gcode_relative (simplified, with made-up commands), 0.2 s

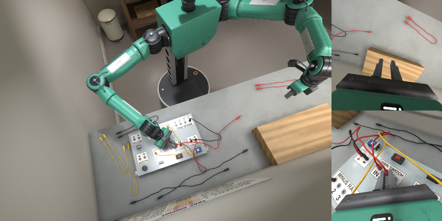R 628 -419 56, 57 41 -71, 58 -82 -1, 11. L 722 160 295, -1 0 -100, 0 100 0, 22. Base. Camera 813 -467 1033, -38 10 -92, 46 88 -10

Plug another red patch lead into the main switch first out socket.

T1 G91 G1 X0.1 Y-0.2 Z0.9 A0.0 B0.0 C0.0 S0.1
